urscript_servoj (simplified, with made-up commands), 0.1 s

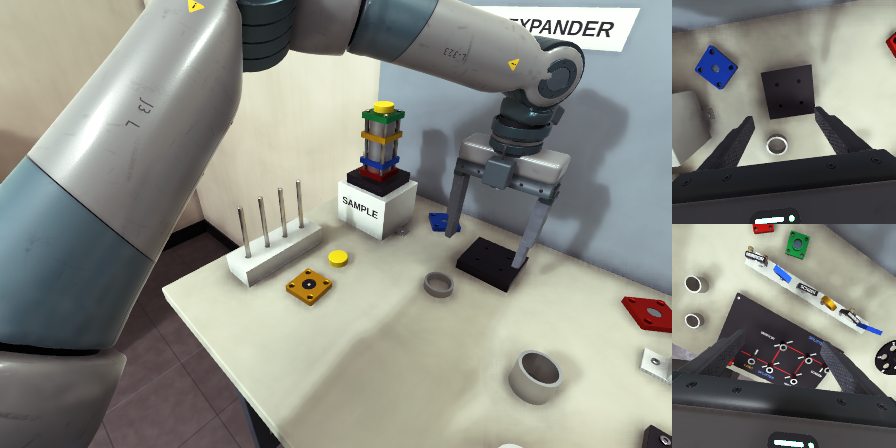R joints 6 133 21 117 140 -90 34, 365 -374 239, 0 0 -100, 0 -100 0, 128. L joints 125 6 -119 83 -52 73 -139, 617 -25 66, 2 -1 -100, -36 -93 0, 102. Torso joints 514. Base. Head 23 35. Camera 135 33 396, 76 32 -57, 39 -92 0
right: servoj([0.1014, 2.3300, 0.3705, 2.0472, 2.4516, -1.5717, 0.5870])
right: rq_move(0)
left: servoj([2.1743, 0.1082, -2.0798, 1.4469, -0.9054, 1.2740, -2.4233])
left: rq_move(52)
set_torso([0.514])
set_base([0.000, 0.000, 0.0000])
set_head([0.4019, 0.6051])

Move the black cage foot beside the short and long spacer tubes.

right: servoj([0.1021, 2.3312, 0.3717, 2.0478, 2.4536, -1.5718, 0.5881])
left: servoj([2.1220, 0.0353, -2.0705, 1.2929, -0.8949, 1.3273, -2.4674])
set_base([0.000, 0.000, -0.0002])
